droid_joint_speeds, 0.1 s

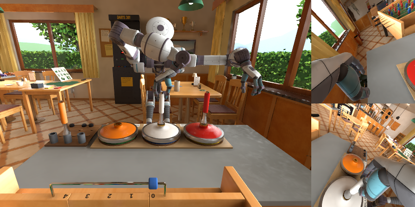R joints 142 10 -116 92 -70 106 -4, 681 5 283, 0 1 -100, -24 -97 -1, 23, tips 19 37 153, 30 83 155, 6 78 154. L joints 112 93 -78 116 66 -68 48, 622 571 302, -1 1 -100, -94 -34 1, 50, tips 22 -23 153, 30 -93 154, 6 -93 154. Torso joints 406. Base. Camera 1563 -43 505, -96 1 -29, 1 100 1

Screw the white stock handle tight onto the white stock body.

[-0.08, 0.03, -0.08, -0.53, 1.04, -0.08, 1.53, 0.93, 0.000, 0.000, 0.000, 0.000, 0.000, 0.000, 0.000, 0.000, 0.000, 0.01, 0.00, 0.01, 0.01, 0.00, -0.01, 0.00, 0.58, 0.000, 0.000, 0.000, 0.000, 0.000, 0.000, 0.000, 0.000, 0.000, -0.004, 0.000, 0.000, 0.00]
